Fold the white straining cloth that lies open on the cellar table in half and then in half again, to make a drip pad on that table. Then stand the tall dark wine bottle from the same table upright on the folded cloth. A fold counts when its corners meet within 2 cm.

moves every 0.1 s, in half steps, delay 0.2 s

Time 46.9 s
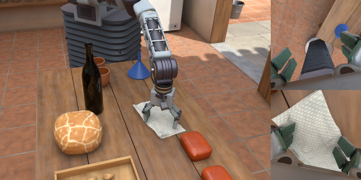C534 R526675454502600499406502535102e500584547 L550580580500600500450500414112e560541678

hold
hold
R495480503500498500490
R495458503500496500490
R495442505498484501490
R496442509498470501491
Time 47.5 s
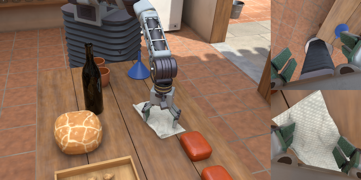C534 R525673454502600500406502534099e500583547 L550580579500600500450501414112e560541678

R497452511499462502500
R496462509499460502496e499480502
R496470509499462502500
R496472507499462502497
R494474510499460502500
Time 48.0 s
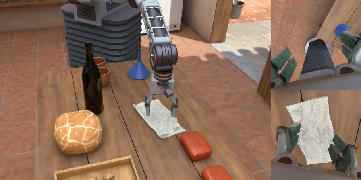C534 R525661455501600498400501506081e502576551 L550580580500600500450500414112e560541678

R495476512499460502496
R493478514499462502500
R492484517499462502497e499482504
R492486517498462501500e499480502
R493490519500462500496e502490508
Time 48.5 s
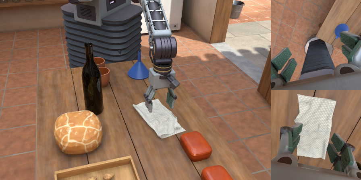C534 R524657457500600497403500474074e503571554 L550580580500600500450500414112e560541678

R491492519499460502500e505494511
R489496522499460502497
R488498524499460502500
R488500524499462502497
R490502523499462502500
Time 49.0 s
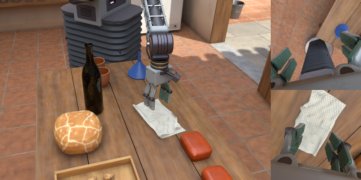C534 R522655461500600496419498442064e504565558 L550580580500600500450501414112e560541678

R488502524500462500497e501488510
R490502523500460500500e498484509
R488502524499460502496e501488510
R490502523499462502500e501490510
R488502524499462502497e500490508
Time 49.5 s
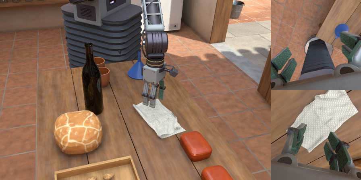C534 R519657467501600495444497417058e505560563 L550580580500600500450500414112e560541678

R489500522499460502500e498488507
R490502523499460502497e498488507
R490502523499462502500
R490502523498462501497
R488502524498460501500
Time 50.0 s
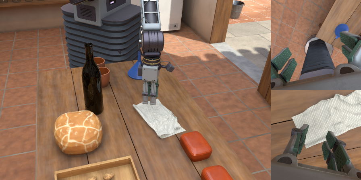C534 R516658472501600494480494402047e504556566 L550580580500600500450500414112e560541678

R488502524499460502496
R488502524499460502500
R488502524499462502497e492484500
R488502526501462502500
R488502524501462502500
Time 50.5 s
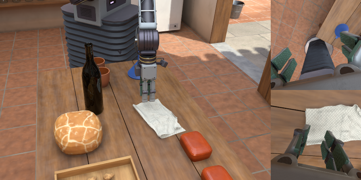C534 R513660478503600493515493401038e503551569 L550580580500600500450500414112e560541678

R490502523498466501500
R491502519498472501500
R495498514500484500500
R497498505500494500497
R499496502
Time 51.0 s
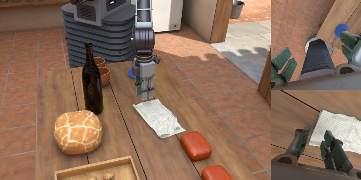C534 R511661483504600493542492409037e501546571 L550580580500600500450500414112e560541678

hold
hold
hold
R513496486501492502500
R530498471501482502500
R542502456503476503500e512550466
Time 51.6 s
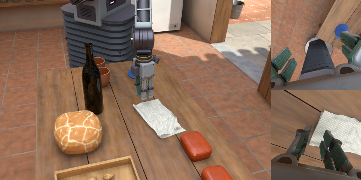C534 R510661483504600493545492411034e501545571 L550580580500600500450500414112e560541678

R551502449503472503500e520570468
R555502448503470503500e522584467
R556500448502470501500e510578460
R553500449502470501500e500578454
R551498449501470502500e492574448
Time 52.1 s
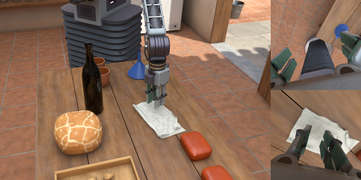C534 R522662472502600496563496422034e504558563 L550580579500600500450500414112e560541678

R546502457501474502500
R543500460500476500500
R538500463500478500497
R531498469500482500500
R526498474500486500500
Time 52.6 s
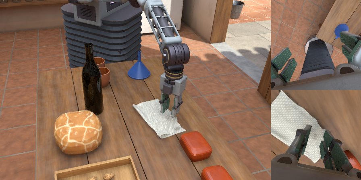C534 R536664458500600499581499442034e502575551 L550580580500600500450500414112e560541678

R520496480500488500500
R508496492
hold
hold
hold
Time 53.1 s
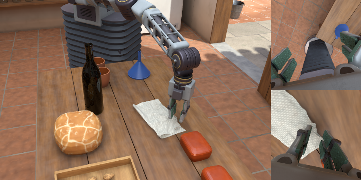C534 R541664452499600500587501451031e494585540 L550580579500600500450500414112e560541678

hold
hold
R495496505
hold
hold
hold
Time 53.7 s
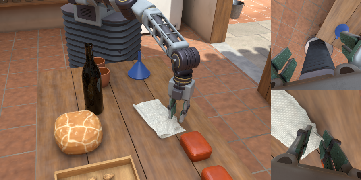C534 R541664452500600500587500450031e495584541 L550580580500600500450500414112e560541678

R497496505
R497498505
R494512508500504500500
R492528508500506500500
R492536508500506500500
R496530507
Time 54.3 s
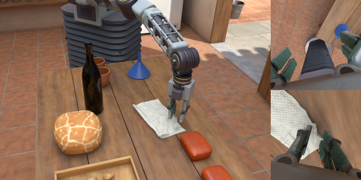C534 R541665453500600500586500450031e495585541 L550580580500600500450500414112e560541678

R489516513
R480504520
R477502523
R480502518500500500509
hold
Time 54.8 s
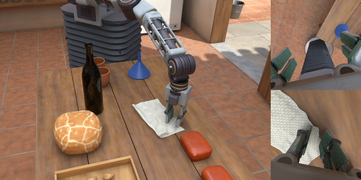C534 R538672455500600500585500447030e497585544 L550580580500600500450500414112e560541678

R497504503501500502517
R502504499
R504502499500500500507
R506502498
R506502500
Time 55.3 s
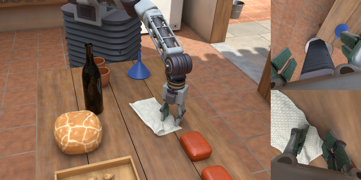C534 R537672456500600500585500447047e499584546 L550580580500600500450500414112e560541678

R502502501
R501502502
hold
hold
R499482502
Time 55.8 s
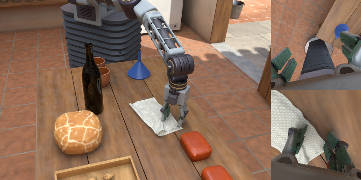C534 R538672455500600500585500447055e498586544 L550580580500600500450500414112e560541678

R495464505500502500495
R486456518499508498500
R471460532498514499500
R466466542498518499496
R459476548498522499500
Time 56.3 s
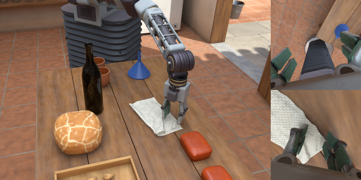C534 R537667456500600500584500445050e500581547 L550580579500600501450501414112e560541678

R454488552498526499500
R451492557497528497496e521462556
R446492562497530497500e517462557
R441492567498534499495e516466560
R439492572498536499500
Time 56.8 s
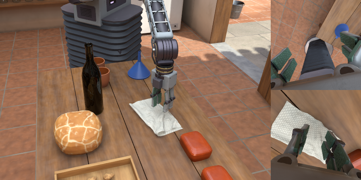C534 R526663468502600497571496429042e507569563 L550580580500600501450501414112e560541678

R443492567497532497497
R450494555499528498500
R467494538500520500500
R482496519500510500500
hold
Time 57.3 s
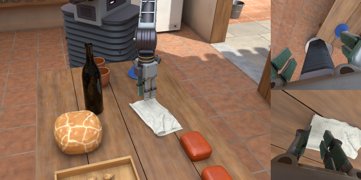C534 R513662483504600493549492413034e510560579 L550580580500600500450500414112e560541678

hold
hold
hold
hold
R502496501
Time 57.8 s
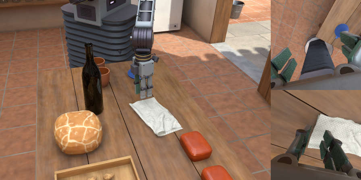C534 R510661486504600493543492410034e511559581 L550580579500600500450501414112e560541678

hold
hold
hold
R491514498
R486532493
R484544494e499520471
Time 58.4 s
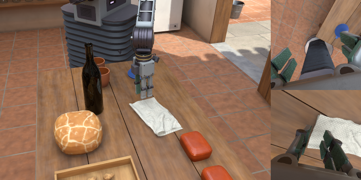C534 R510661486503600493543492410034e511560581 L550580580500600500450500414112e560541678

R491542496500500500495
R496530499
R499514498500500500489
R501504496
R504504493498500501490
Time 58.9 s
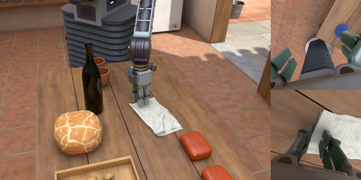C534 R507671484503600494543493410029e511564576 L550580579500600500450500414112e560541678

R506504490
R506502490498500501493
R504504491
R502504493
R501504496
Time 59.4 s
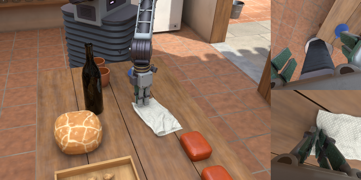C534 R509672482503600493544493410005e511565574 L550580580500600500450500414112e560541678

R501504498
R500502500
R500498500
R503484495
R507464486
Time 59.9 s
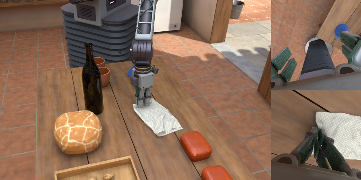C534 R509672480503600493544492410005e510566573 L550580580500600500450500414112e560541678

R512446474
R517438464498500499500e490488480
R524440456e488494470
R526446452e486500464
R523460455
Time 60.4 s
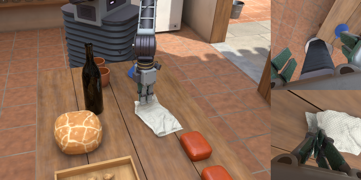C534 R512663475503600493544492410004e509564572 L550580580500600500450500414112e560541678

R518470460498500499500
R519480462
R521484461
R520490459
R519494462498500499500
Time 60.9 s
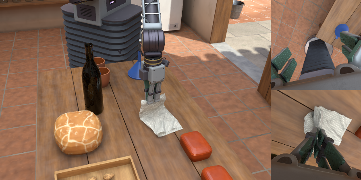C534 R518654463504600492544491410004e506564564 L550580580500600500450500414112e560541678

R511496478
hold
hold
hold
hold
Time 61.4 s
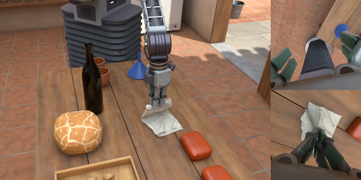C534 R522654455504600492544491411004e504568557 L550580579500600500450500414112e560541678

hold
R505506488
R512514476
R518528466
R521538463498500499500
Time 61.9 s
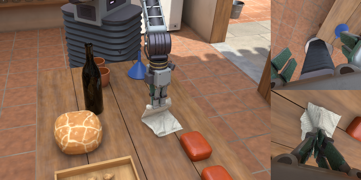C534 R522654455505599491544490411004e504569556 L550580580500600500450500414112e560541678

R517542464e472550449
R513538472
R509532481
R509526487
R505512495
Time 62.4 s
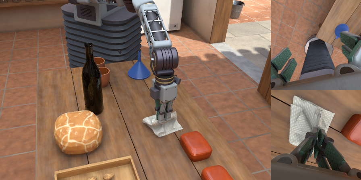C534 R527664445504599491544490411004e498579545 L550580579500600500450500414112e560541678

hold
R499496504
hold
R499496502500500500508
R499494498
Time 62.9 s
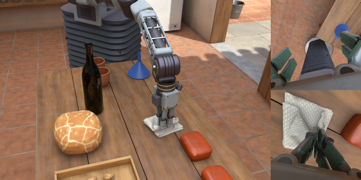C534 R528668443505599491544489411004e496584543 L550580580500600500450500414112e560541678

R501492496500500500519
R502492493
R505490495498500501512
R503488495
R503482495
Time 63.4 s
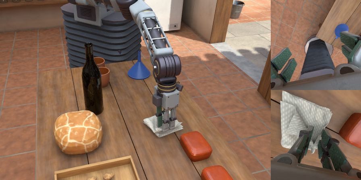C534 R529668442505599491544490411023e495585541 L550580580500600500450500414112e560541678

R499466498
R499448502
R498442507
R498452507
R497472505
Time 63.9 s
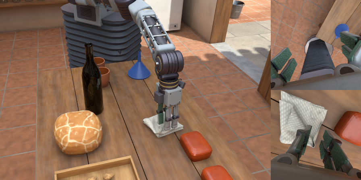C534 R530662440504599490544489411032e494583540 L550580579500600500450501414112e560541678

R499488502
hold
hold
hold
hold
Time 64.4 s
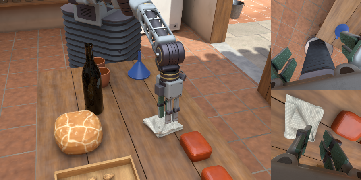C534 R530656440505599490544489411032e494580541 L550580580500600500450500414112e560541678

R498494507
hold
hold
hold
R502502524502500501493e503498505
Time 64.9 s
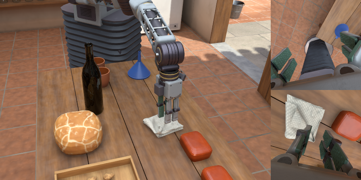C534 R530656440504599490544489411032e495580541 L550580580500600500450500414112e560541678

R506510546504500501484
R511514565507498502500
R511518574507496504492
R512522577507496504500
R512522576507498504492e526494543
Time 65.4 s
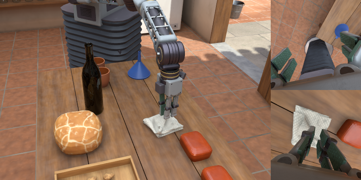C534 R531659450504600494545493411014e499577547 L550580580500600500450501414112e560541678

R511516565507498504500e519498532
R508512552
R504506530
R502500514502500501500
R499496504
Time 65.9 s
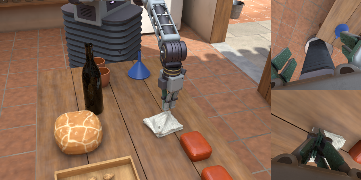C534 R534664466501600499547498411000e506575559 L550580580500600500450500414112e560541678

hold
hold
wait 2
R500496500
hold
hold
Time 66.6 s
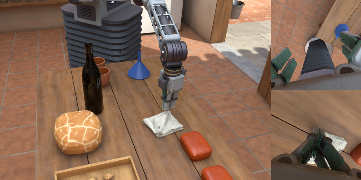C534 R534664466500600500547500411000e507575559 L550580580500600500450500414112e560541678

hold
hold
R498512507
R496530509
R496538507
R499528502499500498510
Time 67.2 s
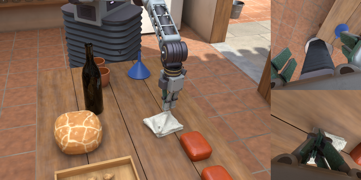C534 R534665466500600500547499411000e507576559 L550580580500600500450500414112e560541678

R501512498
R503504497500500500520
R504502493
R504498493500500500511
R504498493
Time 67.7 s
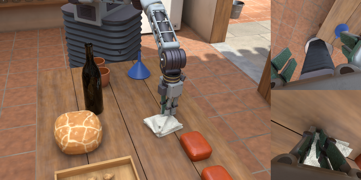C534 R534671466500600500547499411018e507580558 L550580580500600500450500414112e560541678

R504498493500500500511
R504498493
R504498493500500500511
R504498493
R504498493499498498511
